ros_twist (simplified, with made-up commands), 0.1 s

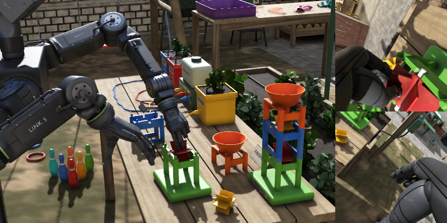R 326 -417 305, 0 0 -100, 100 0 0, 81, tips 13 -10 103, 18 89 104, 3 90 105, -11 90 102, -24 88 86. L 522 -27 150, 32 1 -95, -1 100 0, 0, tips 13 -34 103, 20 -43 105, 5 -42 105, -9 -36 47, -18 -35 42. Base. Camera 253 -1428 795, 15 92 -35, 98 -18 -4

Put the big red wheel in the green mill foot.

right_twist: {linear: {x: 0.000, y: 0.000, z: 0.000}, angular: {x: 0.00, y: 0.00, z: 0.00}}
right_gripper: {position: 0.081}
right_thumb: {thumb_x: 0.000, thumb_y: 0.000, thumb_z: 0.000}
right_index: {index_x: 0.000, index_y: 0.000, index_z: 0.000}
right_middle: {middle_x: 0.000, middle_y: 0.000, middle_z: 0.000}
right_ring: {ring_x: 0.000, ring_y: 0.000, ring_z: 0.000}
right_little: {little_x: 0.000, little_y: 0.000, little_z: 0.000}
left_twist: {linear: {x: 0.001, y: 0.000, z: -0.005}, angular: {x: 0.00, y: 0.00, z: 0.00}}
left_gripper: {position: 0.001}
left_thumb: {thumb_x: 0.000, thumb_y: 0.000, thumb_z: 0.000}
left_index: {index_x: 0.000, index_y: 0.000, index_z: 0.000}
left_middle: {middle_x: 0.000, middle_y: 0.000, middle_z: 0.000}
left_ring: {ring_x: 0.000, ring_y: 0.000, ring_z: 0.000}
left_little: {little_x: 0.000, little_y: 0.000, little_z: 0.000}
cmd_vel: {linear: {x: 0.000, y: 0.000}, angular: {z: 0.00}}
